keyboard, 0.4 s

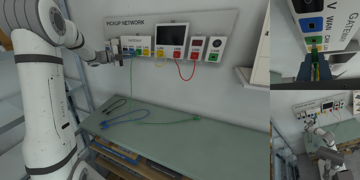R -13 160 704, 95 -1 31, -1 -100 -1, 12. Base. Camera 549, -2 49 87, 100 4 0

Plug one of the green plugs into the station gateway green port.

> d7 w13 x11
